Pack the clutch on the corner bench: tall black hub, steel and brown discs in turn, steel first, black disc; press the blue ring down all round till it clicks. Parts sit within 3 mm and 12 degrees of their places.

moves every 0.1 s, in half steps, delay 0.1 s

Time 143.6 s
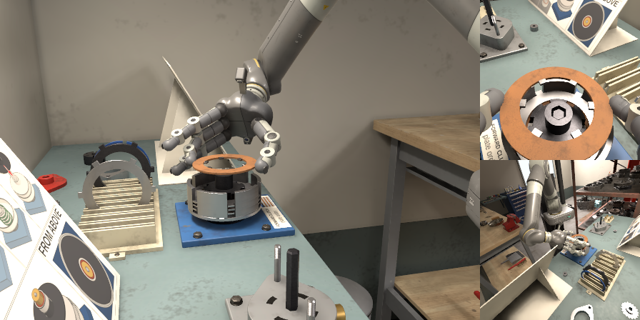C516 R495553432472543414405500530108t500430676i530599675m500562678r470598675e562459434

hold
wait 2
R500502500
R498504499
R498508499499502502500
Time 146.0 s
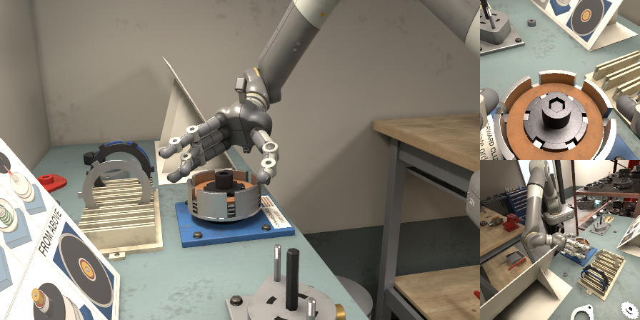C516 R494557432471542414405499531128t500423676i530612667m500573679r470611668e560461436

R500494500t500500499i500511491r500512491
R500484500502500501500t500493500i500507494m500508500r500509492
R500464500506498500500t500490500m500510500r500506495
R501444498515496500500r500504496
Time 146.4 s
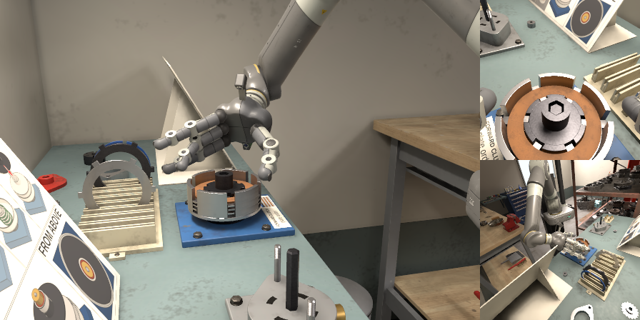C516 R494552432472545415405498531145t500415676i530624657m500583678r470621660e562458434

R493432496525494499500
R481430493532494498500
R465442492534492497500r500505496
R454456494536492497500
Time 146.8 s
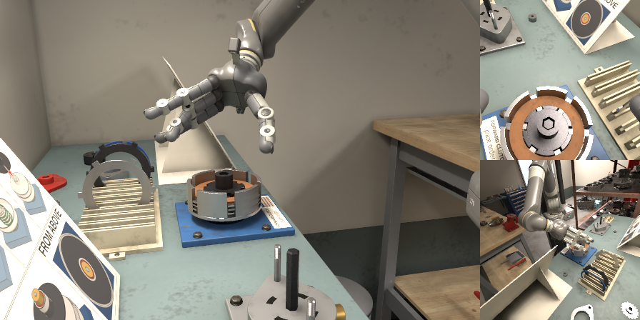C516 R490540431476562425404493525149t500413676i530624657m500585678r470622660e568449422

R446474492536492497500r500503497
R447486490536492497500
R445494489535490499500
R445496489535492499500
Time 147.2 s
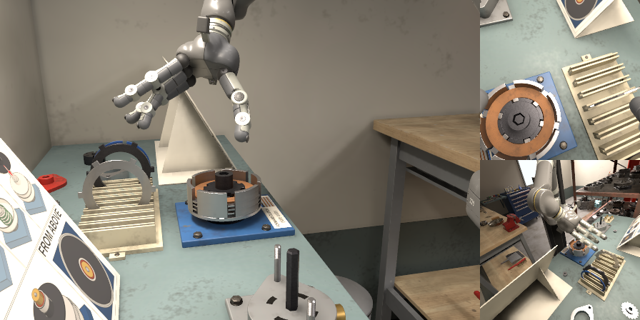C516 R477536429482582446402489515149t500413676i530624657m500585678r470625657e566447414

R447498490535492499500
R447498490537492500500
R447498490538492498500
R445498489536492497500
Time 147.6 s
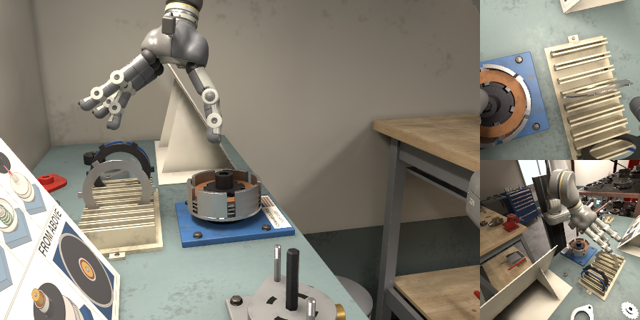C516 R465535427486594470401487505149t500413676i530624657m500585678r470625657e562449406

R445500489535492499500e468518456
R447500490535492499500
R449500488538492498500
R451502489538492498500
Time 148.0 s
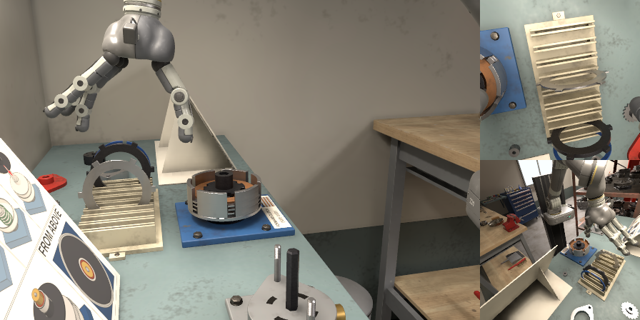C516 R453535425489599496401489496149t500413676i530624657m500585678r470625657e554454397

R459502489535492499500
R473502493535492499500
R487510494538492498500
R496522493538492498500
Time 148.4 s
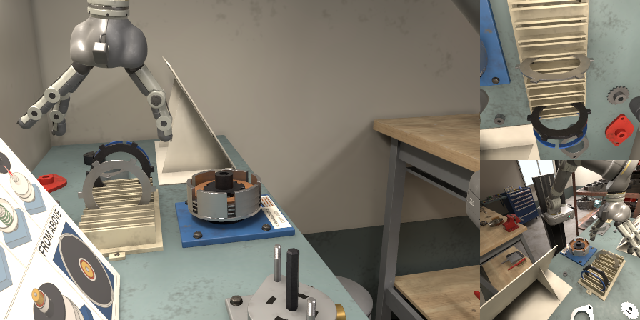C516 R448537424489597523401492487149t500413676i530624657m500585678r470625657e550458387

R500542492536492497500
R502558494536492497500
R501560496532492498500
R501550496525494499500
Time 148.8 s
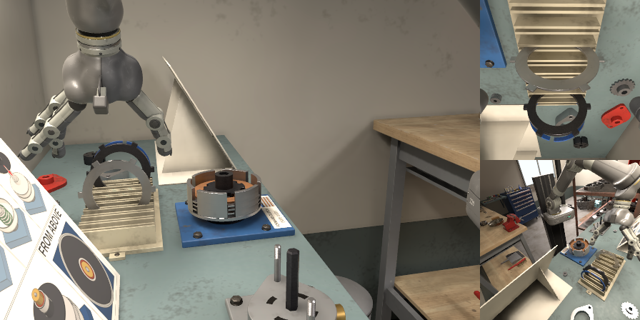C516 R448547423489590543402497480149t500413676i530624657m500585678r470625657e550461375

R502534499515496498500
R502518501506498500500
hold
hold
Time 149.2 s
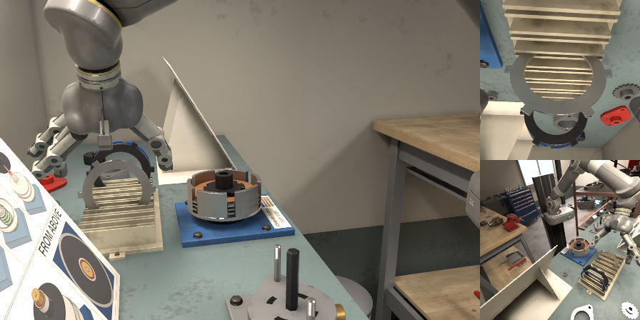C516 R448552423488586549402499479149t500413676i530624657m500585678r470625657e549462372

R500500500
hold
R500502500t500502500m500499500
R500514500t500504501i500499500m500494502r500498502
R500530500t500502500i500500499m500497500r500500501
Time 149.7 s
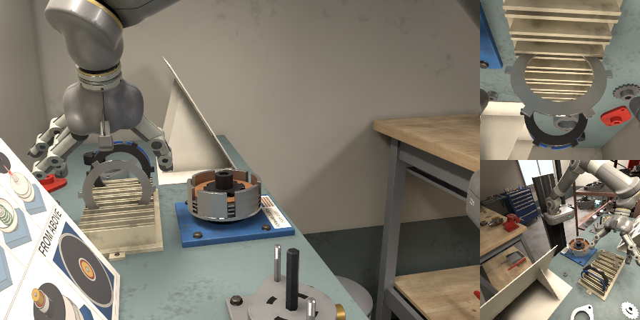C516 R448553423488586549402499478146t500414676i530624658m500584678r470625657e548463371

R499542502t500503501i500500499m500494502r500499501
R499546502498500499500t500502500i500502499m500499499r500500499
R502536501t500510499m500492499
R502520501t500510499m500491499
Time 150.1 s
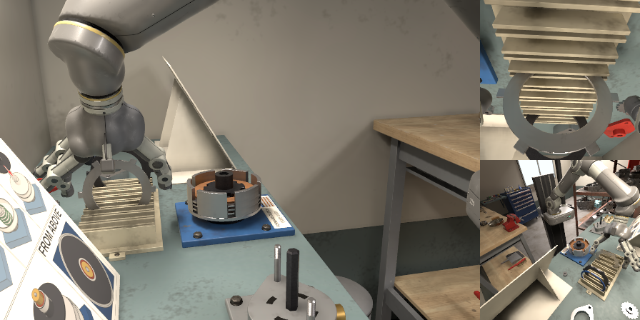C516 R448562424489587548402499479136t500418677i530625656m500578679r470621661e546466371

Rt500509499m500490499
Rt500499500m500499500
Rt500500502i500498502m500493502r500503497
Rt500505503i500493506m500487503r500499501
Rt500508503i500492507m500485503r500495504
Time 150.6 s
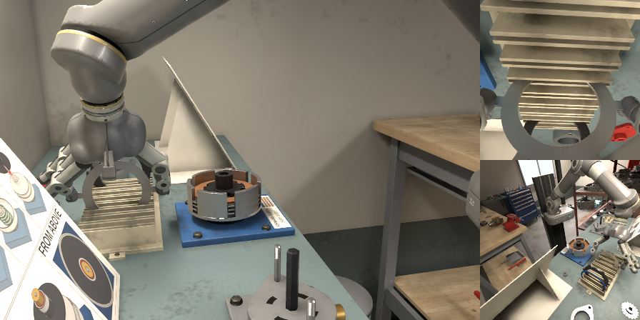C516 R448563424488587548402499479127t500421677i530623659m500572679r470618663e546466371

R500500500t500510502i500492507m500484501r500494505
Rt500512501i500492506r500493505
R500496500i500491506r500494504
R500486500t500511501i500493505
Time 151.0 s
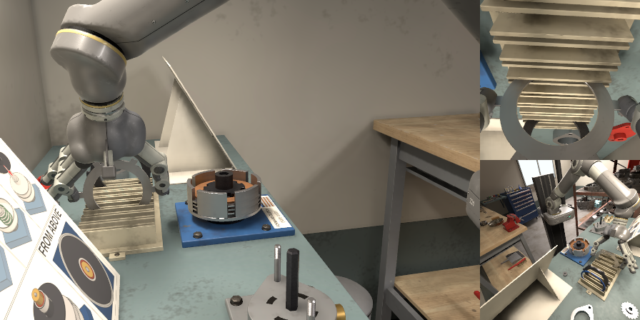C516 R448563423489587548402499479126t500423677i530614666m500572678r470610669e546466371

R500464500i500492505m500483501
R500440500i500492505r500502498
R500418500i500495503
R502406501498502499500i500496502
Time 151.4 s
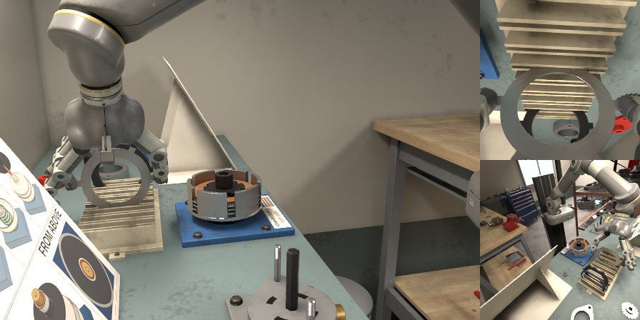C516 R448553423488587548402499478126t500423676i530604672m500572678r470603673e549462372

R501406502489504501500
R505418505479506501500
R518444509471508500500i500497501
R531470508465508501500e522474541
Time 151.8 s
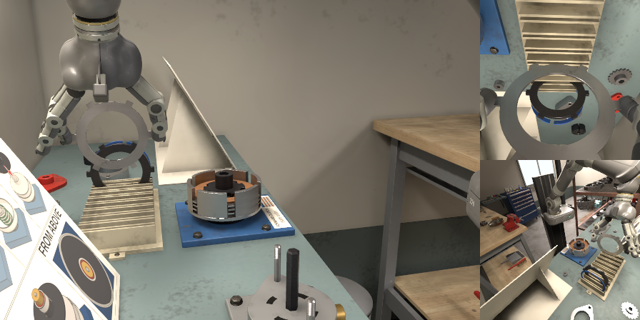C516 R449534424489592539402496482126t500422676i530601674m500571678r470602674e553456380

R543488510462510502500i500496502m500484502
R547496511462510502500i500496502
R551498512462510502500
R551500512462510502500
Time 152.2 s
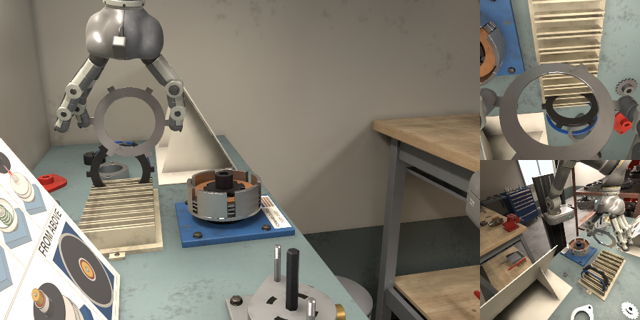C516 R460532426489599509401490492126t500423676i530596676m500572678r470602674e560449389

R551500512465510501500
R551500512465510501500
R551500510462508502500
R553502512462508502500
